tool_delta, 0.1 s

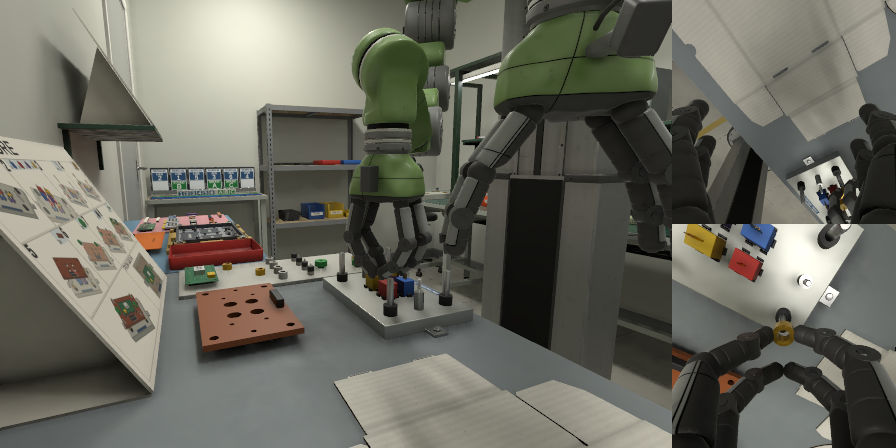R 65 135 477, 0 100 1, 80 1 -60, 14, tips 18 -15 146, 18 15 146, -18 7 144, -18 -8 144. L 164 55 271, 0 100 0, -98 0 19, 126, tips 18 74 147, 18 -74 147, -18 -74 147, -18 74 147. Base. Camera 228, 0 16 99, 100 1 0

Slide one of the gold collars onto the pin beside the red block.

R500500502499500500486t500504499i500495499m500503500r500498500 L500500500 B500500500
